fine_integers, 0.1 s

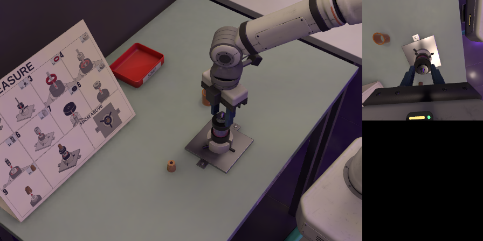R 411 213 121, 0 0 -100, -99 12 0, 40. Base. Camera -106 903 1108, 45 -47 -76, -72 -69 0
41056,21304,12144,20843,-23470,-43,3969,0,0,0

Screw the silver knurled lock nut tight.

41025,21272,12214,26203,-17273,-28,3969,5,1,0
